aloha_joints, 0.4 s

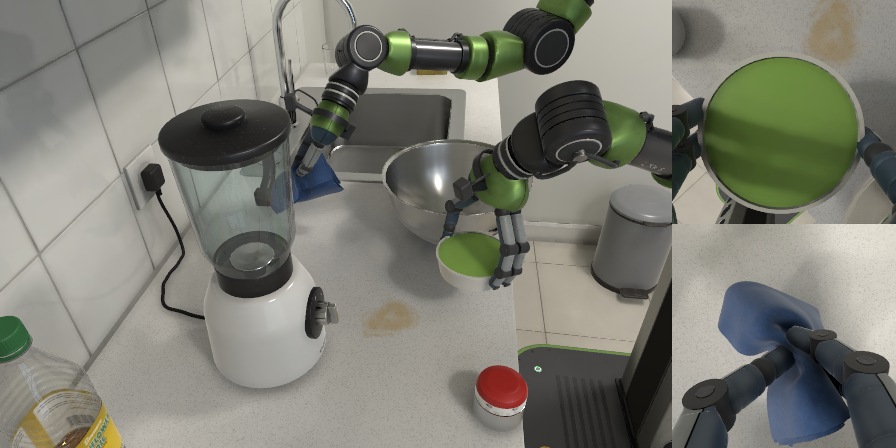R joints -28 33 69 28 -64 96, 698 128 296, 51 2 -86, 11 -99 4, 0, tips 0 0 144, 12 10 150, -12 22 144. L joints 28 -19 135 35 -89 106, 388 325 286, 21 19 -96, 67 -74 0, 97, tips 0 57 146, 12 -58 147, -12 -56 147. Torso joints 749. Camera 422 945 784, 21 -78 -58, -98 -21 -7
[0.489, -0.328, 2.355, 0.605, -1.560, 1.853, 0.77, 0.000, 0.057, 0.146, 0.012, -0.058, 0.147, -0.012, -0.056, 0.147, -0.492, 0.578, 1.205, 0.489, -1.124, 1.684, 0.00, 0.000, 0.000, 0.144, 0.012, 0.010, 0.150, -0.012, 0.022, 0.144, 0.749]

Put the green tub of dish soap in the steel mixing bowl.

[0.487, -0.324, 2.359, 0.604, -1.567, 1.859, 0.65, 0.000, 0.028, 0.145, 0.012, -0.028, 0.147, -0.012, -0.029, 0.147, -0.503, 0.559, 1.359, 0.454, -1.241, 1.763, 0.00, 0.000, 0.024, 0.128, 0.012, -0.021, 0.133, -0.012, 0.015, 0.142, 0.749]
